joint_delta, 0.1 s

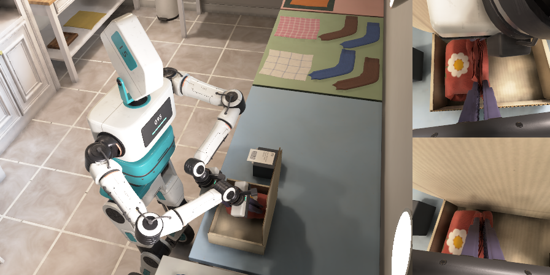R joints 71 28 -88 92 -115 50 59, 549 15 83, 34 47 -82, 24 -88 -41, 9. L joints 91 -2 -110 99 -113 89 -66, 426 -6 85, 39 23 -89, 20 -97 -16, 8. Torso joints 377. Base. Camera 890 -931 1452, -36 62 -69, 89 44 -7

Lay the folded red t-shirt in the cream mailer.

R490513499495507484481496 L489480493474497496492497 B500500500
